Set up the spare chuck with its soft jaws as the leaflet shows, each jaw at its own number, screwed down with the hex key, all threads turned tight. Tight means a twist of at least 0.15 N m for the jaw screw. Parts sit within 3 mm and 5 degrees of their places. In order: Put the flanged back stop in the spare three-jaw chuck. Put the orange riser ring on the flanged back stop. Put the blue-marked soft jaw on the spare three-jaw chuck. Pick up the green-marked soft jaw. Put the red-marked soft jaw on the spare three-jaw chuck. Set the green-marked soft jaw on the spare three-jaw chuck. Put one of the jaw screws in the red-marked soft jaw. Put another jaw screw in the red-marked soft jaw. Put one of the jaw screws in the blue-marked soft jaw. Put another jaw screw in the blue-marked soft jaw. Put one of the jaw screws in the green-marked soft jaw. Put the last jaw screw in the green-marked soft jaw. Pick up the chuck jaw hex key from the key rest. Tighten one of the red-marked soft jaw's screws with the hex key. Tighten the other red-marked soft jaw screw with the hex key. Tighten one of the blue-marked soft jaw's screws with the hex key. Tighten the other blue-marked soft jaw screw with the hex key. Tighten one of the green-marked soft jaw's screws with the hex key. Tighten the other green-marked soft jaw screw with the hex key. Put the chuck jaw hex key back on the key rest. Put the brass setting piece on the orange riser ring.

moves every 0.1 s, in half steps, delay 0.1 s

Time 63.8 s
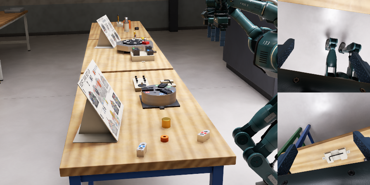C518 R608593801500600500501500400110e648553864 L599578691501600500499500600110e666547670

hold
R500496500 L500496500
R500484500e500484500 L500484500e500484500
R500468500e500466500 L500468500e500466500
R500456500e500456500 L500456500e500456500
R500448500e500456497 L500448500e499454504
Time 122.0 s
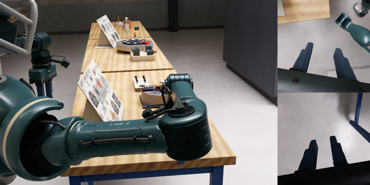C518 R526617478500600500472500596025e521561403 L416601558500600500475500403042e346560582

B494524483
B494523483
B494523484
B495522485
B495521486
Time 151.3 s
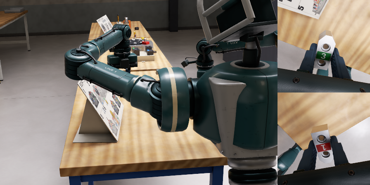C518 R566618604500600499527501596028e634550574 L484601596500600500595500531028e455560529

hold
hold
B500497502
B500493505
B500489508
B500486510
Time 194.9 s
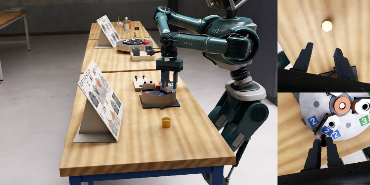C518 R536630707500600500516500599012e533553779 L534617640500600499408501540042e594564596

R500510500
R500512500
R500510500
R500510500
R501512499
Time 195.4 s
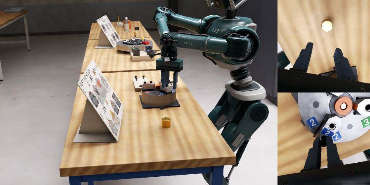C518 R536633707500600500516500599012e532554778 L534617640500600499408501540042e594564596

R501512499
R500510500
R500510500
R501510501
R500508500
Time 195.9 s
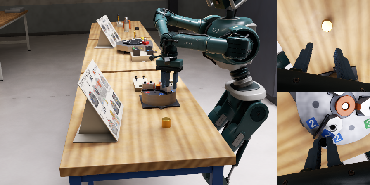C518 R537635706500600499516500599012e532555778 L534617639500600499408501540042e594564596

R500500500
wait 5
R500500500500500500512
hold
hold
hold
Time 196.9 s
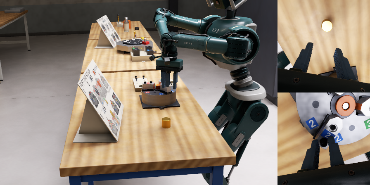C518 R537635706500600499516500599024e532555778 L534617640500600499408501540042e594564596

hold
hold
R496468510500500500508
R488440525
R474458558
R460496591
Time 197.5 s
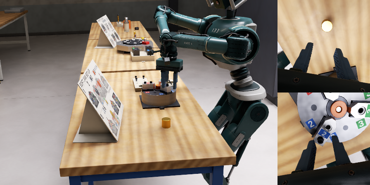C518 R534627713500600499516501599032e533551786 L534617639500600499408501540042e594564596

R452514605
R452516605
R454516604
R454518604
R454518604
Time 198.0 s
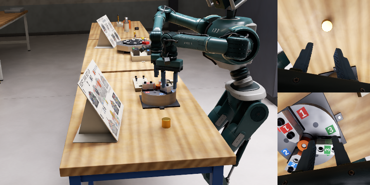C518 R519632744500600499516501599032e538556812 L534617639500600499408501540042e595564596

R454516604e535514575
R454516604501498499500e536512568
R454516604e537516563
R454518604500500500500e537522558
R454518604e535518548
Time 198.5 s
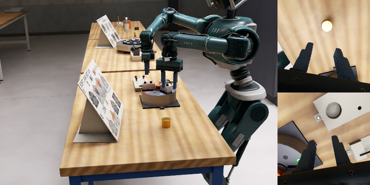C518 R507636770501600499515501599032e548561831 L534617640500600499408501540042e595564596

R452516603
R452516603
R455520603
R459526595
R473536559
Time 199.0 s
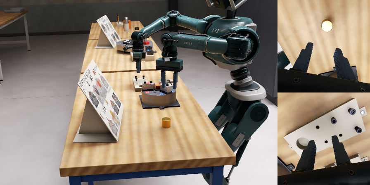C518 R495642798501600499515501599032e554566840 L534617640500600499408501540042e595564596

R488544525
R496530507
R499510501
hold
hold
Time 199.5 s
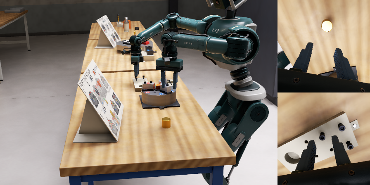C518 R493648801500600499515501599032e554569839 L534617639500600499408501540042e594564596

hold
R498520496501500499492
R496536496
R497532497
R500516500
hold
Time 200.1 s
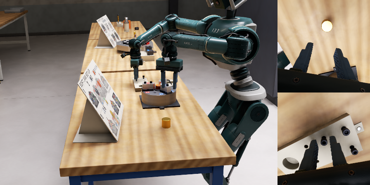C518 R493654800501600499515500599024e552571838 L534617640500600499408501540042e594564596

hold
hold
R500500500500500500476
hold
hold
hold
